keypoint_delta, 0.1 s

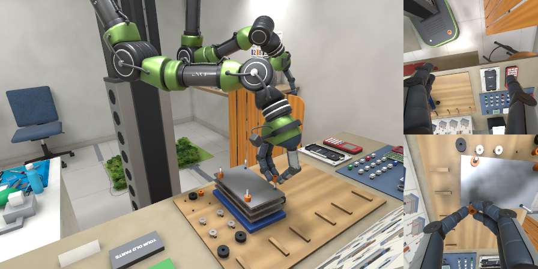R 158 311 484, -2 100 3, -58 -4 81, 5, tips 0 -11 145, 12 10 146, -12 10 146. L 273 208 889, 0 100 0, 97 0 26, 126, tips 0 75 145, 12 -74 147, -12 -74 147. Base. Camera 429, -2 37 93, 100 7 0

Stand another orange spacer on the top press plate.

R500508500498499504503500497t500503499i500497499m500497499 L500500500 B500500500
